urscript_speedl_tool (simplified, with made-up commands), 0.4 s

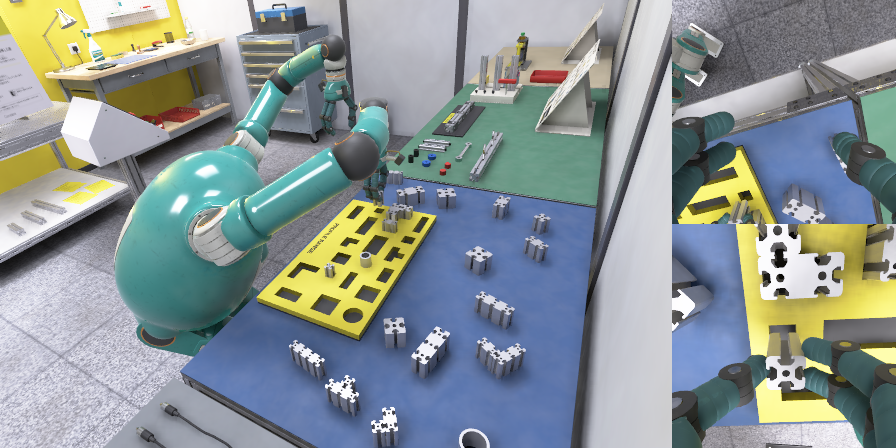R 63 573 1024, 0 100 1, -50 1 -87, 20, tips 0 -18 145, 12 20 146, -12 19 147. L -31 445 1252, -1 100 0, 78 1 63, 67, tips 0 43 145, 12 -41 147, -12 -41 147. Base. Camera 655, -6 55 84, 99 11 0

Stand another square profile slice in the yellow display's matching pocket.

right: speedl(in_tool([-0.002, -0.002, 0.018, -0.01, 0.00, 0.00]), a=5)
right: rq_move(244)
right: set_thumb([0.000, 0.000, 0.000])
right: set_index([0.000, 0.000, 0.000])
right: set_middle([0.000, 0.000, 0.000])
left: speedl(in_tool([0.000, 0.000, 0.000, 0.00, 0.00, 0.00]), a=5)
left: rq_move(119)
left: set_thumb([0.000, 0.000, 0.000])
left: set_index([0.000, 0.000, 0.000])
left: set_middle([0.000, 0.000, 0.000])
set_base([0.000, 0.000, 0.000])
